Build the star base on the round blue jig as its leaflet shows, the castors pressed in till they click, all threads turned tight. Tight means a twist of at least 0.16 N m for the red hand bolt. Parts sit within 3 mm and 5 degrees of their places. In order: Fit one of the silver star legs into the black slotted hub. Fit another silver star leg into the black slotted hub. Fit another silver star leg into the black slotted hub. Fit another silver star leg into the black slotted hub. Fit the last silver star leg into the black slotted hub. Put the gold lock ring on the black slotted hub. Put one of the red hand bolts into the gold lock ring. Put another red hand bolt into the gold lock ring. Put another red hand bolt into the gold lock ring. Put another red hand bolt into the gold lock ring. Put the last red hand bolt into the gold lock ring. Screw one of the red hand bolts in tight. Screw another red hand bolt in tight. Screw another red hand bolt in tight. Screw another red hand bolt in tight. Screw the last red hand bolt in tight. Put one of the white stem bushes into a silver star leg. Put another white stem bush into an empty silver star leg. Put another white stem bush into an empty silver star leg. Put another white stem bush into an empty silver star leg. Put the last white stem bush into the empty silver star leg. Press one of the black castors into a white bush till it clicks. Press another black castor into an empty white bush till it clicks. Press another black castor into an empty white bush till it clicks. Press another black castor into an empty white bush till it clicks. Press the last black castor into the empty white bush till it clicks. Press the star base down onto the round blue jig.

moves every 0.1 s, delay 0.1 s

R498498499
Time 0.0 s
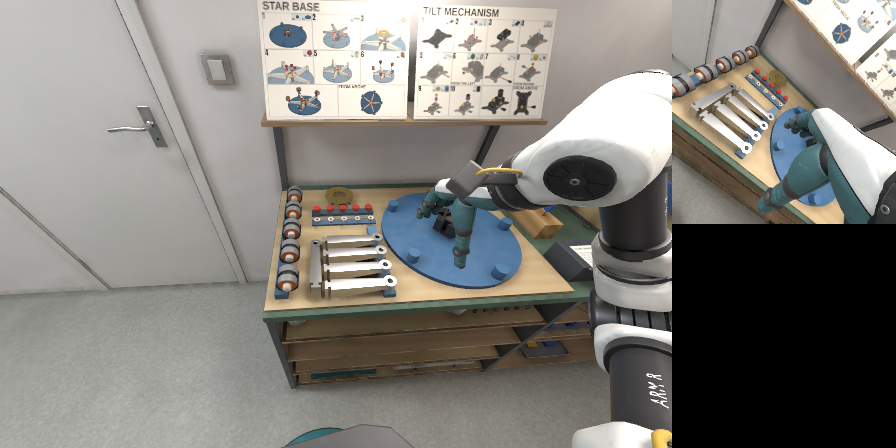C543 R546571319500600500478500598096t515488623i521606624m504606625r487607622l472604602e606577283 E487535

hold
Ri501500500r500489501l500498501
R499498499i502500500m501500500r500458494l502476507
Ri502500500m502500500r502437467l506446496
Rm502500500r503451448l507440468
Rl505463455
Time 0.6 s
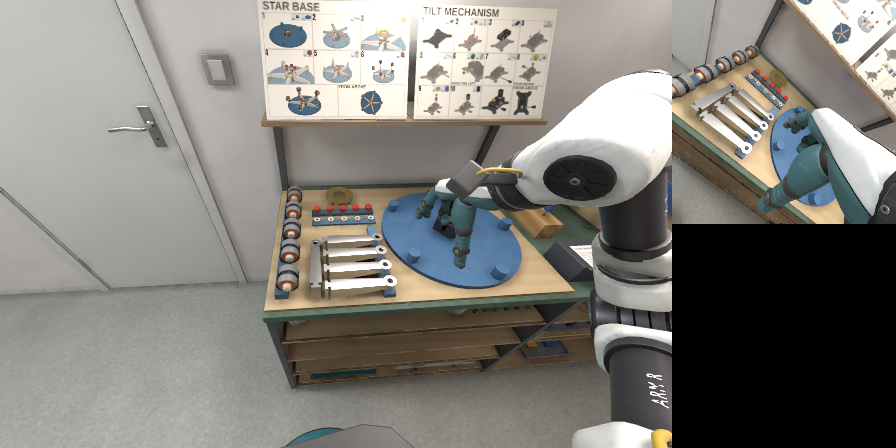C543 R547571319500600500479500598096t515488623i523605624m505606625r488561612l474575609e606577283 E487535

Rl501490466
Rl500500486
Rr500500495l500501494
hold
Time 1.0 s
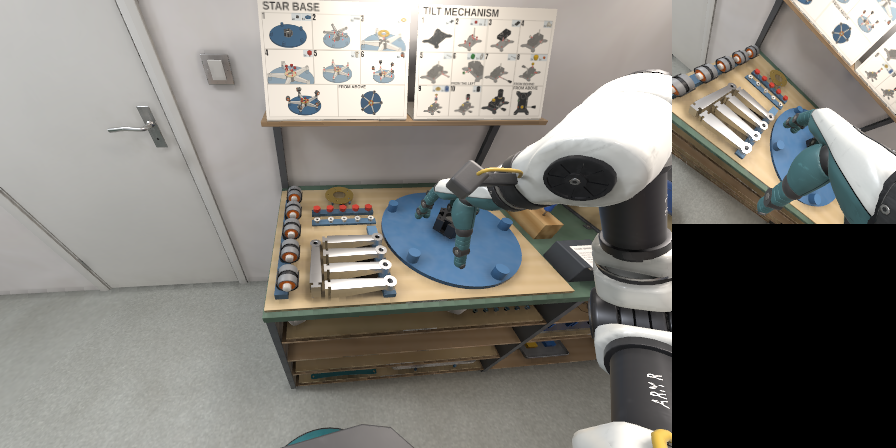C543 R547571319500600500479500598096t515488623i523606624m506606625r490540571l478538563e606577283 E487535

R497499498499500501500
R495500497498500503500
R492501496497500505500
R490502495496500506500
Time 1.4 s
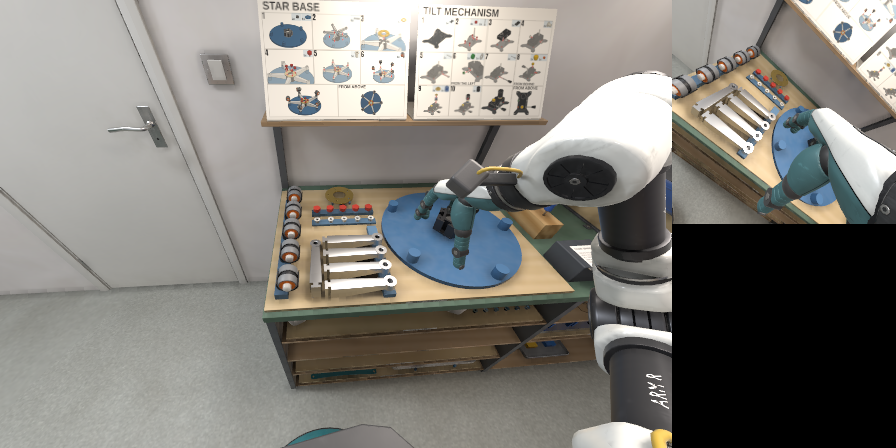C543 R546571319498600499478501598096t515488623i523606624m506606625r490540566l479539560e606578283 E487535

R487503494494501508500
R485504493492501511500
R482505491490501513500
R481505489488502514500
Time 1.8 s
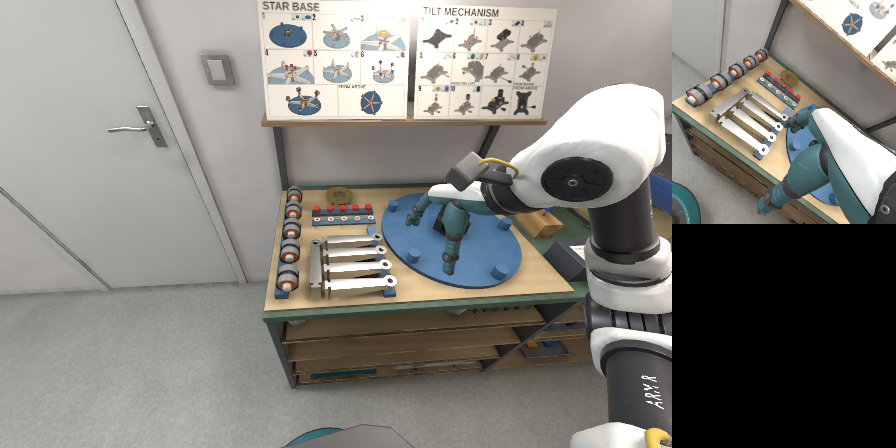C543 R541573317486599491479506598096t515488623i523606624m506606625r490540566l479539560e606580282 E487535

R479503487485503516500
R478501486483504518500
R478500486480505520500
R478498485478507521500
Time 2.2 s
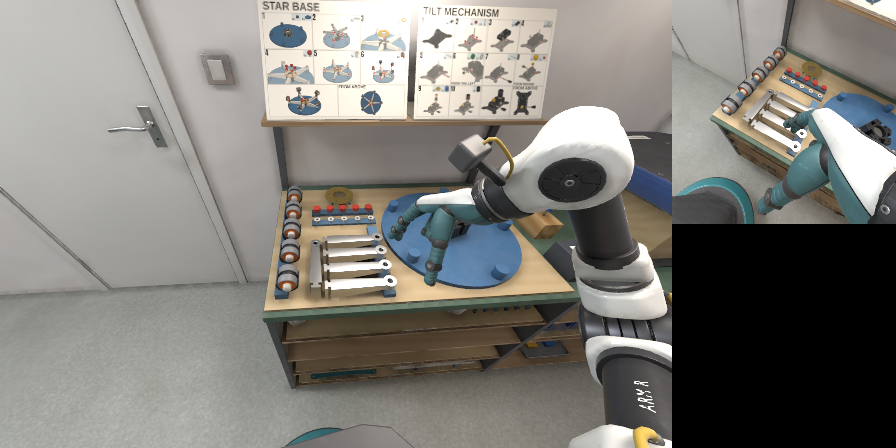C543 R532575311464589472480521596096t515488623i523606624m506606625r490540566l479539560e605583281 E487535

R478494485475508522500
R479491485471509522500
R480487488467510523500
R483484491464511523500
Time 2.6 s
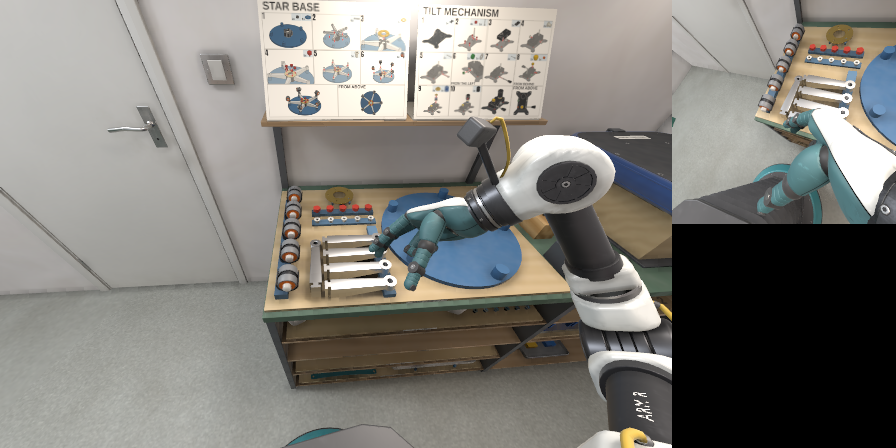C543 R523573305437560451479547586096t515488623i523606624m506606625r490540566l479539560e606588277 E487535

R486481496461512523500
R490479501457513522500
R495478508453513522500
R500479515450513522500
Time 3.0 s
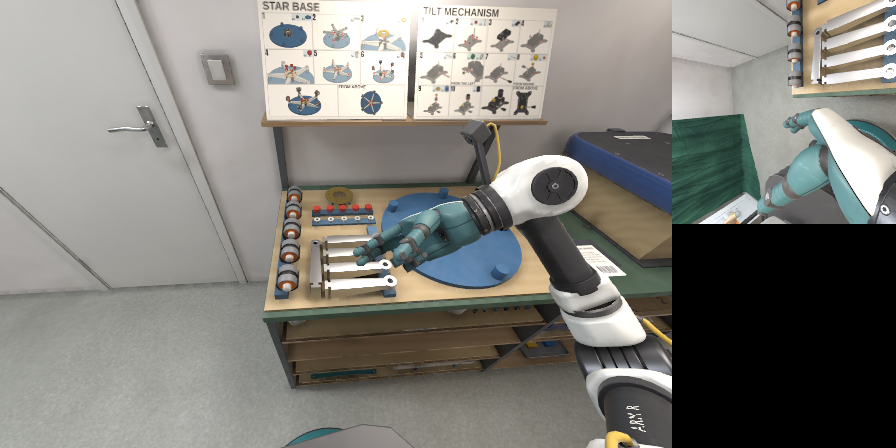C543 R517564303416506446470579554096t515488623i523606624m506606625r490540566l479539560e606593272 E487535

R505481523446514522500
R511484530443513521500
R516484537443512522500
R518479539446511524500
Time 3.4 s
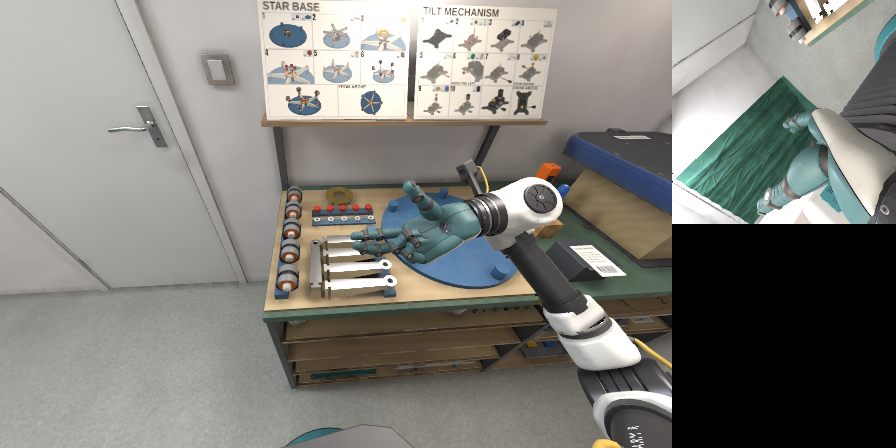C543 R519554313416449481449586497096t515488623i523606624m506606625r490540566l479539560e607598265 E487535

R519471539452510526500
R519468537456509526500
R519471536458507525500
R520479537457505525500
